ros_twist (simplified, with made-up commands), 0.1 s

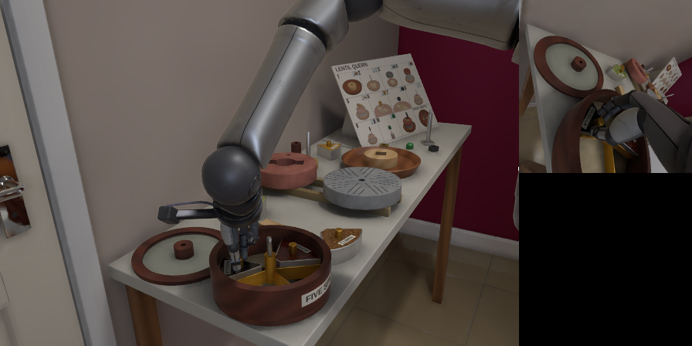R 474 -45 57, 1 1 -100, 47 -88 -1, 19, tips 13 23 105, 20 55 105, 5 55 105, -8 34 54. Base. Camera 130 413 418, 51 -78 -36, -85 -53 -5

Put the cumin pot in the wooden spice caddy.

twist: {linear: {x: 0.006, y: -0.017, z: 0.051}, angular: {x: 0.00, y: 0.00, z: 0.00}}
gripper: {position: 0.020}
thumb: {thumb_x: 0.000, thumb_y: 0.000, thumb_z: 0.000}
index: {index_x: 0.000, index_y: 0.000, index_z: 0.000}
middle: {middle_x: 0.000, middle_y: 0.000, middle_z: 0.000}
ring: {ring_x: 0.000, ring_y: 0.000, ring_z: 0.000}
cmd_vel: {linear: {x: 0.000, y: 0.000}, angular: {z: 0.00}}
